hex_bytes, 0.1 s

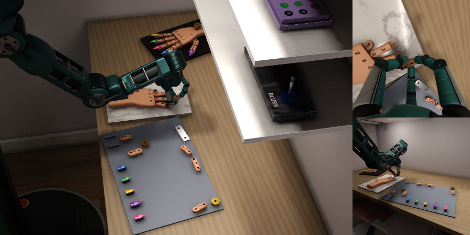R 7 1329 1392, 25 96 14, 70 -8 -71, 17, tips 0 -17 152, 15 8 152, -15 9 152. Base. Camera 1389, 0 72 70, 100 0 0

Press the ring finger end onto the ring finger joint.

8307D183F8397038FDFB1800800800800800800800800800800800800
